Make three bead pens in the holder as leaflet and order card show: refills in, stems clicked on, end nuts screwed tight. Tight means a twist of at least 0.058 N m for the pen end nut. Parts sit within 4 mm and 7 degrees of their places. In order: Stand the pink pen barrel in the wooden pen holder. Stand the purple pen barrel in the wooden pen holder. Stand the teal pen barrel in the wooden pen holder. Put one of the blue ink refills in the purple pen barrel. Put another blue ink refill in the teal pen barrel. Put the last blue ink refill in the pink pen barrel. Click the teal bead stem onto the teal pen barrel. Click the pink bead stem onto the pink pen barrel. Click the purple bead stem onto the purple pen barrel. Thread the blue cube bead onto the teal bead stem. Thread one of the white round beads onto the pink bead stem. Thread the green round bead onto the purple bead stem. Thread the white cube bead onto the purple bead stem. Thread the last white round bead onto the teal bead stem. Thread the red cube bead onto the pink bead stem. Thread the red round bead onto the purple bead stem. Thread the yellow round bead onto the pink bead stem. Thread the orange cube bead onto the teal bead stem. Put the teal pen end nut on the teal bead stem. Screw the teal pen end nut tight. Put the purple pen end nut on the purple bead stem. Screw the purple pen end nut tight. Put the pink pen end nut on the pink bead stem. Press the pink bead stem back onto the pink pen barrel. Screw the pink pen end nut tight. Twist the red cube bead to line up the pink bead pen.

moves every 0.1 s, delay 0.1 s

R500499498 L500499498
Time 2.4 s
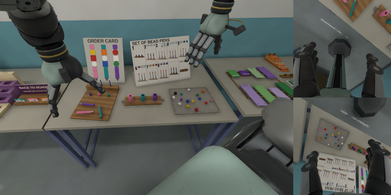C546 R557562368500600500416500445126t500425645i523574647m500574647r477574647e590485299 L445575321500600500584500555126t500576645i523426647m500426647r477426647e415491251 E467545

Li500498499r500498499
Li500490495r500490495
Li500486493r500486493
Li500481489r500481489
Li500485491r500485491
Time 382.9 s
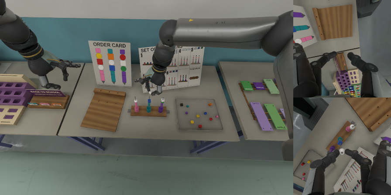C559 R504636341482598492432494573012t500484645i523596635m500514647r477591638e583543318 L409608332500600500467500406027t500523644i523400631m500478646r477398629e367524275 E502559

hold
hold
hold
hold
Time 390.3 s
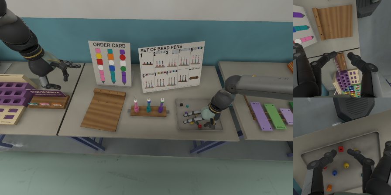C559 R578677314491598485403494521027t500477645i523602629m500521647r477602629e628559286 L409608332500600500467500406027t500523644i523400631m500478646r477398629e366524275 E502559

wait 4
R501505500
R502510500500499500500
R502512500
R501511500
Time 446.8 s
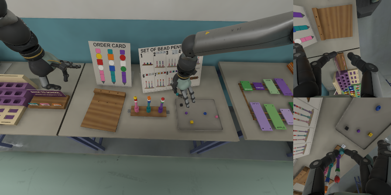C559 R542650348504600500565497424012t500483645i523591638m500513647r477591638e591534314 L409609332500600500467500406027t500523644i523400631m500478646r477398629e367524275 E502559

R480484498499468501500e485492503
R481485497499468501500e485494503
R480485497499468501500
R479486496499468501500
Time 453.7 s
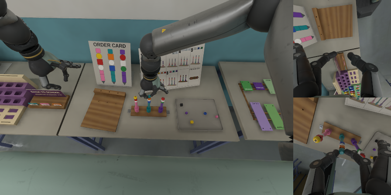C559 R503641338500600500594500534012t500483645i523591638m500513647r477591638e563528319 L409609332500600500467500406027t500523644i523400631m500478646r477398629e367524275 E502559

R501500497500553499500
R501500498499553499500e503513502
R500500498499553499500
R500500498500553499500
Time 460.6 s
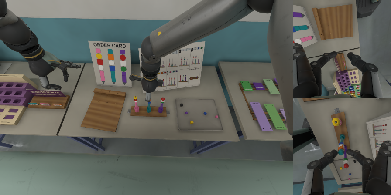C559 R503642337500600500516500599021t500479644i523600632m500519646r477600631e555517315 L409609332500600500467500406027t500523644i523400631m500478646r477398629e367524275 E502559

R502500499500504500500t500504500m500495500
R501500499500509500500t500504500
R501499499501517500500t500504500m500496500
R502499499500526499500t500501499i500503498m500496498r500502498
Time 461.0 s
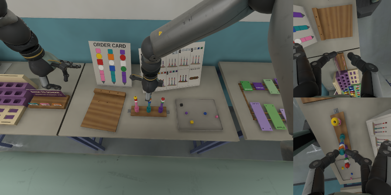C559 R503642337500600500523500597013t500484645i523599632m500514647r477600632e556518315 L409609332500600500467500406027t500523644i523400631m500478646r477398629e367524275 E502559

R502500498500538499500t500501499i500500499m500495498r500499500
R501500498500548500500t500503499i500499501m500494498r500498501
R502500499500553500500t500504499i500495504r500499501
R502500499500555499500i500494505r500501499
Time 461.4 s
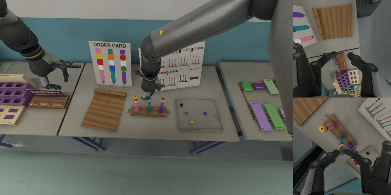C559 R503641337500600500570500571012t500484645i523599632m500513646r477596635e560522317 L409609332500600500467500406027t500523644i523400631m500478646r477398629e367524275 E502559

R502500499500555499500i500496503r500502499
R501500499500555499500
R501500499500554499500i500499501r500499500
R500500498500554499500i500498501
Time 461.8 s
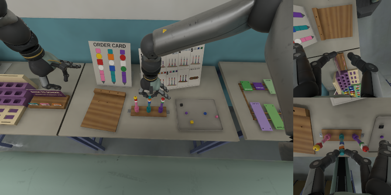C559 R503641338500600500600500507011t500484645i523594636m500513647r477597634e564529319 L409609332500600500467500406027t500523644i523400631m500478646r477398629e367524275 E502559

R501501498500555500500e505514502
R501501499500555500500i500500499
R501500499500555499500i500499501
R501500498500554499500
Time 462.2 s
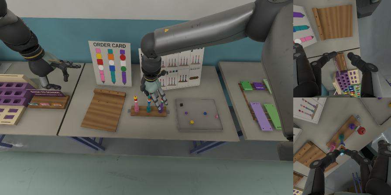C559 R503641338500600500565501424011t500484644i523592637m500513647r477591638e568535320 L409609332500600500467500406027t500523644i523400631m500478646r477398629e367524275 E502559

R501501499500554499500
R500500499500555499500e499505501
R500500498500555499500i500501499e496499500
R500500499500554499500e495496500
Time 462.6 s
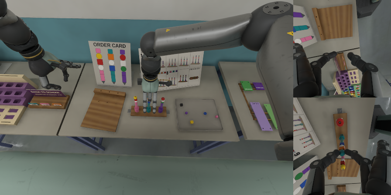C559 R503642338500600500499500400011t500484644i523592638m500513647r477591639e569541320 L409609332500600500467500406027t500523644i523400631m500478646r477398629e367524275 E502559

R500500499500554499500
R500499500500554500500i500499501e498501500
R501500499500554500500e499500500
R501498500500554499500e497498500
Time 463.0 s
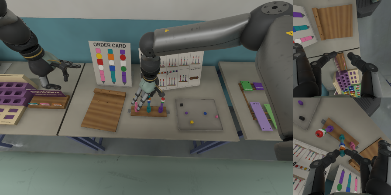C559 R502642337500600500419500442011t500485644i523593637m500513647r477591639e569540320 L409608332500600500467500406027t500523644i523400631m500478646r477398629e367524275 E502559

R501499499500555499500i500501499e497500500
R501499499500555499500e498499500
R502499499500555499500e499500500
R502499499500556499500i500499500
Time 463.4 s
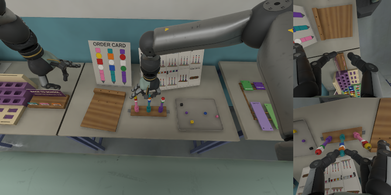C559 R502641338500600500402500519011t500485644i523592638m500513647r477591639e568539320 L409608332500600500467500406027t500523644i523400631m500478646r477398629e367524275 E502559

R502499499500555499500e501504501
R501500499501553499500e500501501
R501500499501545499500
R501500498500535500500
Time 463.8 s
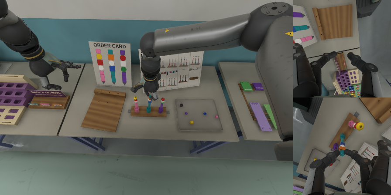C559 R502642338500600500448500585011t500485645i523591638m500513647r477591639e569542320 L409609332500600500467500406027t500523644i523400631m500478646r477398629e367525275 E502559

R502499499500520500500
hold
hold
hold
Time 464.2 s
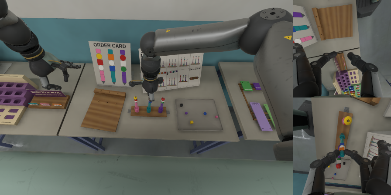C559 R502642338500600500478500598010t500485644i523591638m500512646r477591639e570544320 L409609332500600500467500406027t500523644i523400631m500478646r477398629e367524275 E502559

R501499499500498500500t500501499m500498499r500503498
R501499499500497500500t500499500m500499500r500501500
R501499499500494500500m500501500
R501499499500491500500t500499500
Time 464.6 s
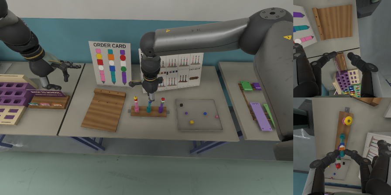C559 R502642338500600500476500597010t500484644i523591638m500513646r477592638e570544320 L409609332500600500467500406027t500523644i523400631m500478646r477398629e367524275 E502559

R501499499500483501500t500499500m500502500r500499501
R501499499500474501500t500498500r500498502e498492500
R501499499500462501500t500495500i500501500m500505500r500499500
R500499499500451501500i500506496m500505500r500506495e493485499
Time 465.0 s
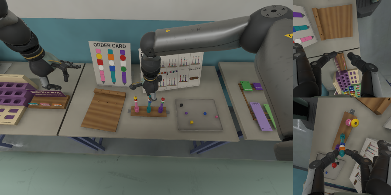C559 R502642338500600500457500590013t500483645i523591638m500514647r477591638e569542320 L409609332500600500467500406027t500523644i523400631m500478646r477398629e367524275 E502559

R500499498501446501500i500508494r500510492
R500498498501445501500i500508494r500510492
R500498499500445501500i500506495m500501500r500507495
R501499499500446501500m500501500r500504497e490484498
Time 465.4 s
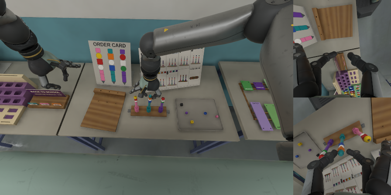C559 R502641338500600501404500528023t500479645i523599632m500519647r477598633e567535320 L409608332500600500467500406027t500523644i523400631m500478646r477398629e367524275 E502559

R501499499500446501500i500502498r500502498
R500499498500445501500r500501499
R500499498500445501500
R501498499500446501500e488485497
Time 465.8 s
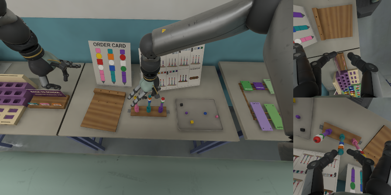C559 R502641338500600500410500457024t500478645i523602630m500520647r477602630e563529319 L409608332500600500467500406027t500523644i523400631m500478646r477398629e367524275 E502559

R501498499501445501500
R501499499501445501500
R502499499500445501500e494495498
R501499499500446501500e499500500
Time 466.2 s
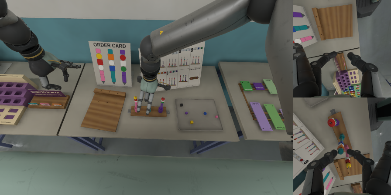C559 R502642337500600500471500404024t500478645i523602629m500520647r477603629e559522317 L409609332500600500467500406027t500523644i523400631m500478646r477398629e367524275 E502559

R501499499500445501500e500503501
R502499499501446501500e500503501
R502500499501446501500e500504501
R501499499500445501500e497500500
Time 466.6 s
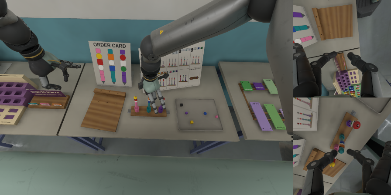C559 R503642337500600500560500420024t500478645i523602629m500520647r477603629e559522317 L409609332500600500467500406027t500523644i523400631m500478646r477398629e367524275 E502559

R501499499500446500500e498501500
R501499499501445501500e498501500
R501500499500445501500e499500500
R501499499500445501500e499502501
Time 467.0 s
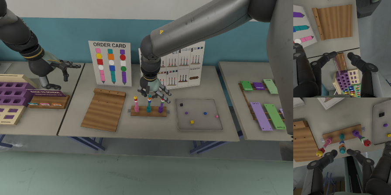C559 R503641338500600500599500490024t500478645i523602629m500520647r477603629e559522317 L409608332500600500467500406027t500523644i523400631m500478646r477398629e367524275 E502559

R501499499500445501500e498500500
R501499500501446501500e498501500
R500499499501445501500e496498499
R500499499500447501500
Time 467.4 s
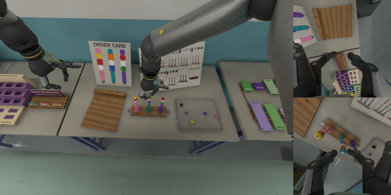C559 R503641338500600500575500567024t500478645i523602629m500520647r477603629e559521317 L409609332500600500467500406027t500523644i523400631m500478646r477398629e367524275 E502559

R500499499500454500500
R500499499501465500500
R501499499501480500500
R502499499
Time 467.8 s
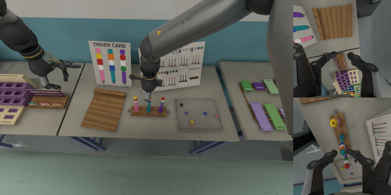C559 R502641338500600500516500599024t500478645i523602629m500520647r477603629e555518315 L409608332500600500467500406027t500523644i523400631m500478646r477398629e367524275 E502559

hold
hold
R502499500t500501500m500498500
R503499501t500504500m500495500
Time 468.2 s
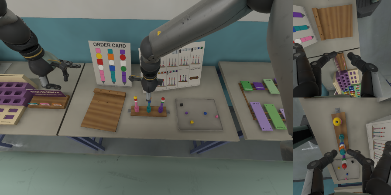C559 R503641338500600501510499599024t500478645i523602629m500520647r477603629e555517315 L409608332500600500467500406027t500523644i523400631m500478646r477398629e367524275 E502559

Rm500495500
Rt500504500m500495500
R501500499500504501500t500504500m500495500
R501500499499509501500t500504500m500496500
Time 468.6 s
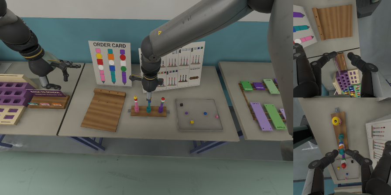C559 R503641338500600501510499599015t500482645i523602629m500515647r477603629e555517315 L409608332500600500467500406027t500523644i523400631m500478646r477398629e367524275 E502559

R502499499499517500500t500501500m500498499
R502499499500526499500t500502499i500497503m500495498r500497503
R501500498500538499500i500495505r500494505
R501500498500546500500t500504499i500494505m500494498r500494505
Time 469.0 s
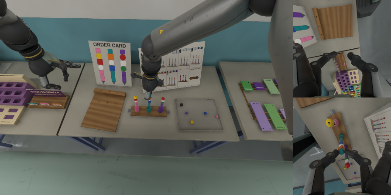C559 R503641339500600500535500594013t500483645i523602629m500513647r477602629e557519316 L409608332500600500467500406027t500523644i523400631m500478646r477398629e367524275 E502559

R501500498500551500500i500496503
R501500498500552499500r500495503
R502500498500552499500t500503499r500495503
R501500497500551499500i500503498r500495503
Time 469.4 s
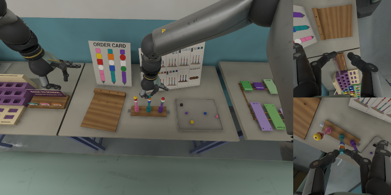C559 R503641338500600500589500545012t500483645i523593637m500513647r477596635e562526318 L409608332500600500467500406027t500523644i523400631m500478646r477398629e367524275 E502559

R501501497500551499500
R500501497500552499500e504515503
R501500497500552499500
R501501498500552499500
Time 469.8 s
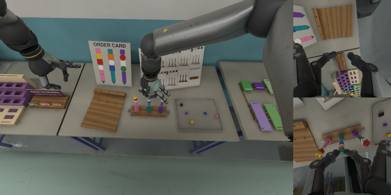C559 R503641338500600500595500469012t500483645i523595635m500513647r477591637e566532319 L409608332500600500467500406027t500523644i523400631m500478646r477398629e367524275 E502559

R501501498500552499500
R501501498500551500500e503513501
R501501498500551500500
R500500499500552499500e499507501
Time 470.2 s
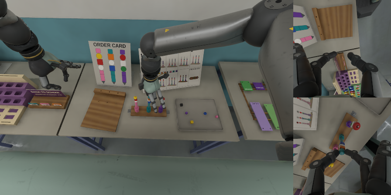C559 R503641337500600500546500411012t500483645i523596635m500513646r477591638e569538320 L409609332500600500467500406027t500523644i523400631m500478646r477398629e367524275 E502559

R500500499500552499500e497504501
R500501499500551499500e499504501
R500501499500552499500e496499500
R501500499500552499500
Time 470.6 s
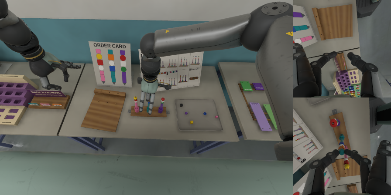C559 R502642337500600500479500402012t500483645i523596635m500513646r477591638e569542320 L409609332500600500467500406027t500523644i523400631m500478646r477398629e367525275 E502559

R501499499500551500500e499500500
R501500499500553500500
R501500499500552499500e496499500
R501500499500552499500e496498500
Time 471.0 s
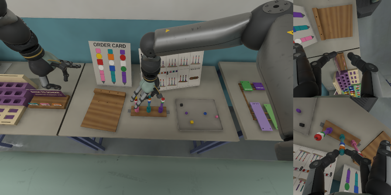C559 R502642338500600500416500446012t500483645i523596635m500513647r477591638e569541320 L409609332500600500467500406027t500523644i523400631m500478646r477398629e367524275 E502559

R501499500500552499500e497498500
R501499500500552500500e498500500
R501499499500552500500e499502500
R502499499500551499500e498500500
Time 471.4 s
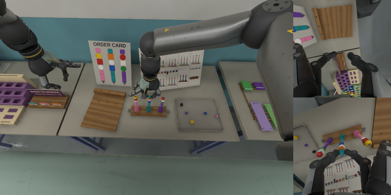C559 R502641338500600500402500522012t500483645i523596635m500513646r477591638e569540320 L409608332500600500467500406027t500523644i523400631m500478646r477398629e367524275 E502559

R502500499500552499500
R501500499500551499500
R502500499500544500500e501510500
R502500499500534500500
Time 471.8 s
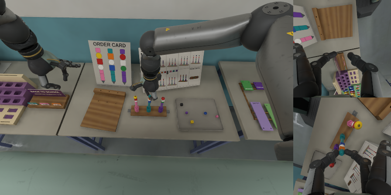C559 R502641338500600500446500584012t500483645i523596635m500513646r477591638e569542320 L409608332500600500467500406027t500523644i523400631m500478646r477398629e367524275 E502559

R502499499500519500500
hold
hold
R501500499500498500500m500497499
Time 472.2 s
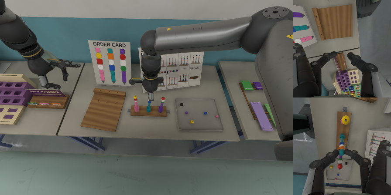C559 R502641338500600500485500599012t500483645i523596635m500513647r477591638e570544320 L409607332500600500467500406027t500523644i523400631m500478646r477398629e367524275 E502559

R501500498500497500500t500501500m500499500
R501499498500494500500t500499500m500501500
R501499499500490500500
R500499499501483500500t500499500m500501500
